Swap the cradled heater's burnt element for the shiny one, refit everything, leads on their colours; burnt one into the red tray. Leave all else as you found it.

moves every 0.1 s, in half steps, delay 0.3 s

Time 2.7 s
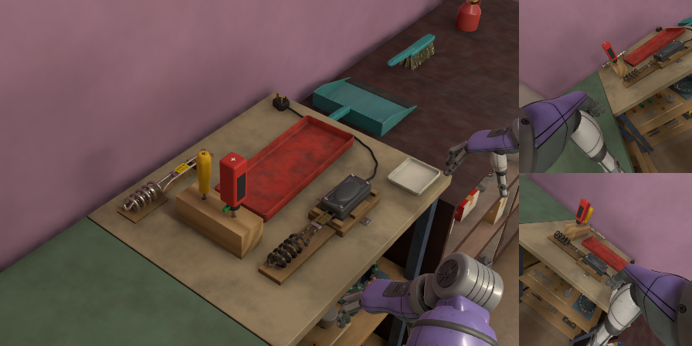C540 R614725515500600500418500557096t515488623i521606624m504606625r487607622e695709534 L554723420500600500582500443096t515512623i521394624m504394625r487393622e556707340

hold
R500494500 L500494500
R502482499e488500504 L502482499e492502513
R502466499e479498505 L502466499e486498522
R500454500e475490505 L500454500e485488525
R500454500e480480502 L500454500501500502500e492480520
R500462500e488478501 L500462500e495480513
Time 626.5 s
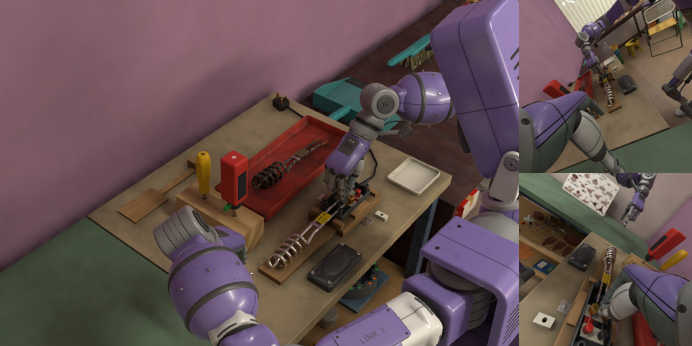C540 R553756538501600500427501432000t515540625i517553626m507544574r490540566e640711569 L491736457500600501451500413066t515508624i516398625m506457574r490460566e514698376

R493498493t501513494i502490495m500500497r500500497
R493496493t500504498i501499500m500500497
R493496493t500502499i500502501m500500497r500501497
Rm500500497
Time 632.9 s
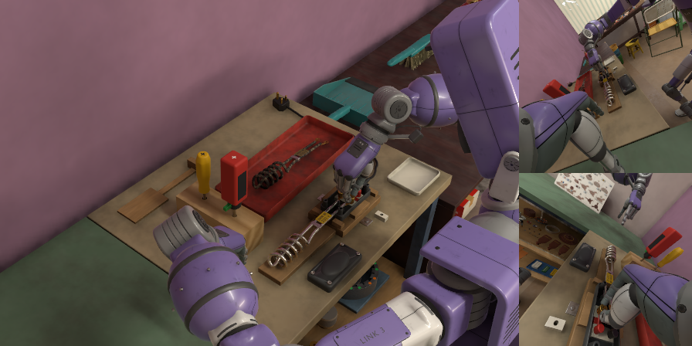C540 R557756537500600500421500439001t509534623i516557625m507545564r490543556e646711569 L491736457500600501451500413066t515508624i516398625m506457574r490460566e514698376

R500500500
Rt512526490
hold
Rt510521492i501481492
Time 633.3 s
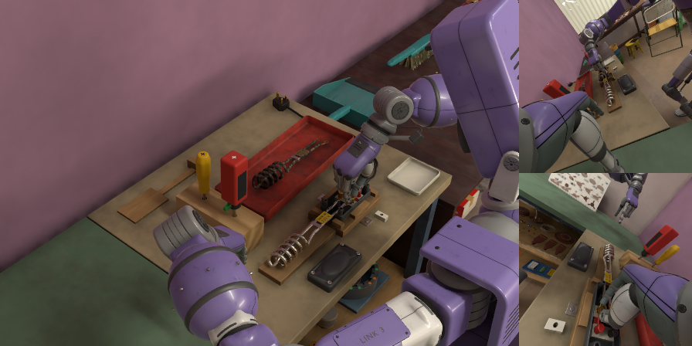C540 R557756537500600500420500441002t511534623i518557625m507545562r490543556e647711569 L491736457500600501451500413066t515508624i516398625m506457574r490460566e514698376

Rt504508498i500493498
Rt500499500i501500500
Rt500499500i501501500
Rt500499500i501501500
Rt501498500i501502500
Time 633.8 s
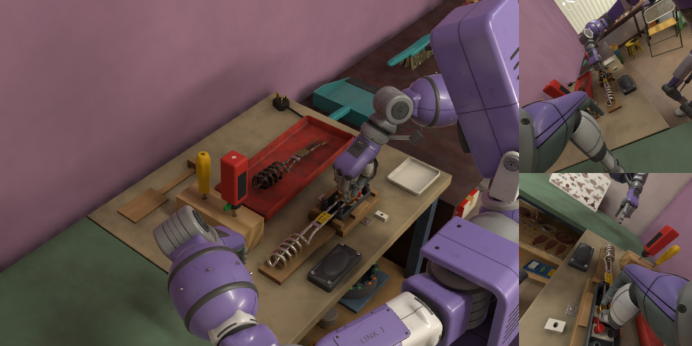C540 R557756537500600500420500440002t511534624i516557625m507545562r490543556e647711569 L491736457500600501451500413066t515508624i516398625m506457574r490460566e514698376

Rt501495500i500505500m500500501r500499501
Rt503495500i499506499m500499505r500498505
Rt503497500i498505499m500498507r500499505
Rt504497501i498502500m500498507r500499505
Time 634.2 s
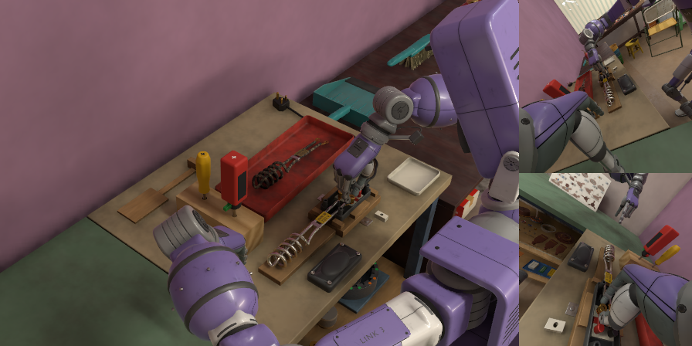C540 R557756537500600500420500440006t511531624i518560626m507545562r490543556e647711569 L491736457500600501451500413066t515508624i516398625m506457574r490460566e514698376

Rt503498501m499500506r500499505
Rt503498501m500500502r500499505
Rm500500502
Rt501498501m500500502
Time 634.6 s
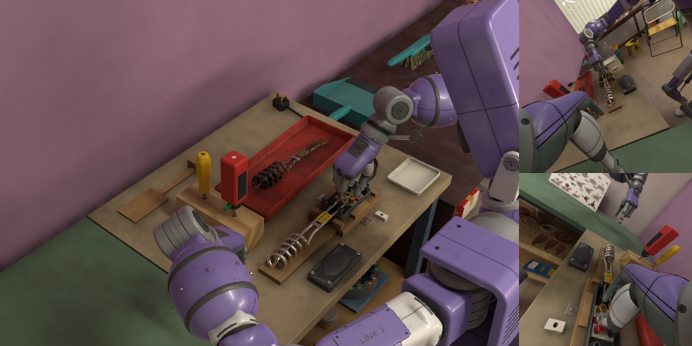C540 R557756537500600500420500440010t514529624i516566625m507543570r490541561e647711569 L491736457500600501451500413066t515508624i516398625m506457574r490460566e514698376

R500498500
R500484500m500500502
R504468499500498500500t499498500
R532468493500488500500t499500500m500500501
R561482487500476500500
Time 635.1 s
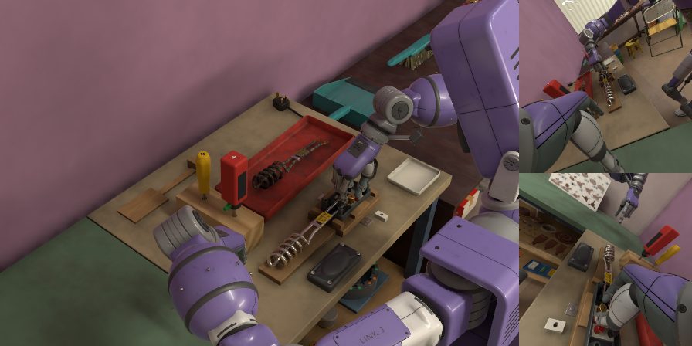C540 R557756537500600500420500440011t517528625i515565626m506543573r490541566e647711569 L491736457500600501451500413066t515508624i516398625m506457574r490460566e514698376

R578496483500468500500
R575508482500468500500
R550522488499480498500
R521534495499492498500
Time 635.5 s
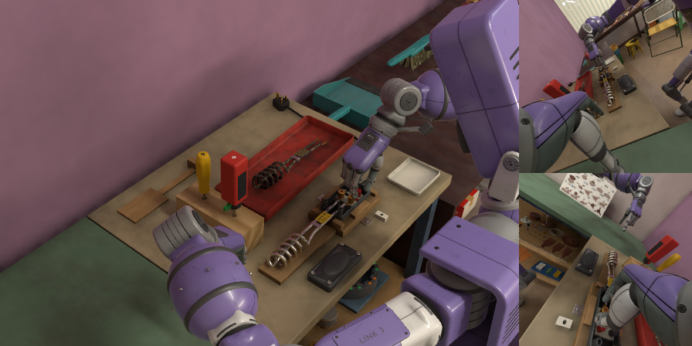C540 R563750536500600500425500433012t516527625i515565626m507543574r490541566e652709569 L491736457500600501451500413066t515508624i516398625m506457574r490460566e514698376

R504528499
hold
hold
hold
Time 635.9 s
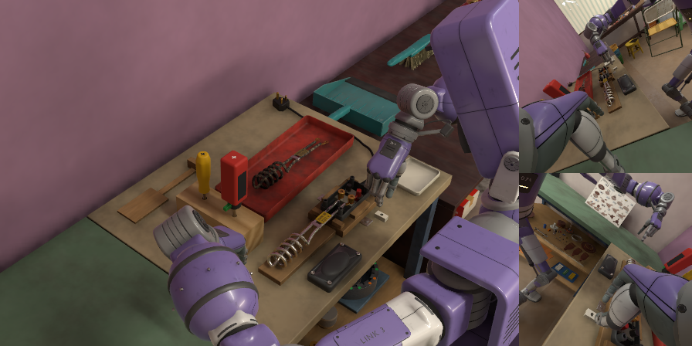C540 R575754533500600500437500423012t516528625i515565626m506543574r490541566e660710568 L491736457500600501451500413066t515508624i516398625m506457574r490460566e514698376

R500520500500498500500e500502500
R500538500500496500500e497506499
R500546500
R500544500
